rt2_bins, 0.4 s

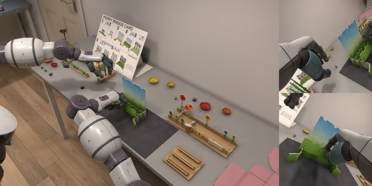R 678 266 71, 48 2 -88, 88 3 48, 0, tips 27 75 142, 30 88 155, 8 54 93. L 708 484 148, 36 -14 -92, -86 33 -38, 26, tips 22 -34 153, 30 -81 155, 5 -81 154. Base. Camera 322 -577 922, 37 67 -64, 85 -52 -4

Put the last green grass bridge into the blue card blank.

0 128 128 115 128 128 128 255 128 128 128 128 128 128 128 128 128 128 128 128 128 128 128 199 128 128 128 128 128 128 128 128 128 128 128 128
